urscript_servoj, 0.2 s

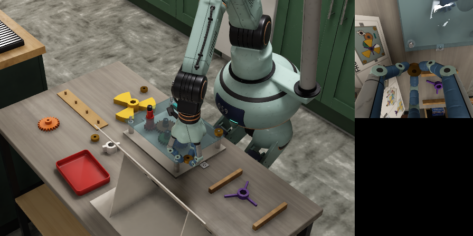R joints -26 22 100 -6 49 -114, 424 218 85, -1 0 -100, -81 58 1, 22, tips 0 -19 146, 17 10 145, -16 10 145. Torso joints 165. Base. Camera 1171 1030 1115, -51 -59 -63, -77 64 2
servoj([-0.4621, 0.3853, 1.7461, -0.1094, 0.8481, -1.9947])
rq_move(216)
set_thumb([0.000, -0.019, 0.146])
set_index([0.017, 0.010, 0.145])
set_middle([-0.016, 0.010, 0.145])
set_torso([0.165])
set_base([0.000, 0.000, 0.0000])

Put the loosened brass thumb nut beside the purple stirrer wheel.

servoj([-0.5483, 0.4713, 1.6680, -0.1362, 0.8535, -1.4465])
rq_move(242)
set_thumb([0.000, -0.012, 0.143])
set_index([0.004, 0.003, 0.138])
set_middle([-0.005, 0.006, 0.140])
